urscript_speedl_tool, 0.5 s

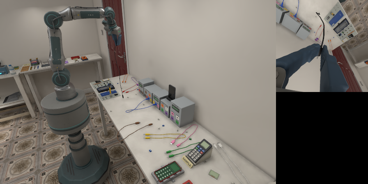R -187 258 1362, 9 94 34, -81 -13 58, 8. Base. Camera 776, -2 47 88, 100 5 0

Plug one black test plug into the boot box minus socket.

speedl(in_tool([0.174, -0.059, 0.131, 0.01, 0.18, 0.32]), a=5)
rq_move(239)
set_base([0.000, 0.000, 0.000])
